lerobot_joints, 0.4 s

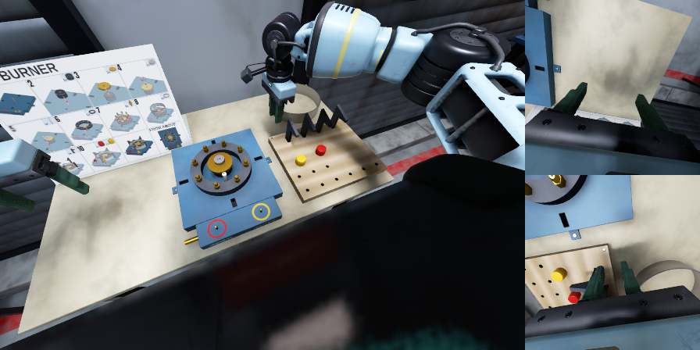R joints 119 37 -92 80 -88 88 -50, 594 -236 82, -1 1 -100, 100 5 -1, 30. L joints 124 59 -89 110 95 -94 50, 479 303 136, 0 0 -100, 1 100 0, 87. Torso joints 390. Base. Head -22 58. Camera 184 -26 454, 49 -20 -85, -37 -93 0
{"right_j1.pos": 118.9, "right_j2.pos": 36.6, "right_j3.pos": -92.4, "right_j4.pos": 79.9, "right_j5.pos": -88.2, "right_j6.pos": 88.2, "right_j7.pos": -49.7, "right_grip.pos": 27, "left_j1.pos": 124.4, "left_j2.pos": 59.0, "left_j3.pos": -89.5, "left_j4.pos": 109.6, "left_j5.pos": 95.3, "left_j6.pos": -94.4, "left_j7.pos": 50.4, "left_grip.pos": 79, "t1.pos": 390.3, "forward.pos": 0.0, "left.pos": 0.0, "turn_left.pos": 0.0, "pan.pos": -22.0, "tilt.pos": 57.9}

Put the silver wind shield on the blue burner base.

{"right_j1.pos": 116.2, "right_j2.pos": 33.5, "right_j3.pos": -92.5, "right_j4.pos": 58.7, "right_j5.pos": -88.8, "right_j6.pos": 86.0, "right_j7.pos": -26.9, "right_grip.pos": 27, "left_j1.pos": 124.5, "left_j2.pos": 59.0, "left_j3.pos": -89.4, "left_j4.pos": 109.7, "left_j5.pos": 95.3, "left_j6.pos": -94.5, "left_j7.pos": 50.4, "left_grip.pos": 79, "t1.pos": 389.9, "forward.pos": -0.1, "left.pos": -0.1, "turn_left.pos": 0.0, "pan.pos": -21.9, "tilt.pos": 57.9}
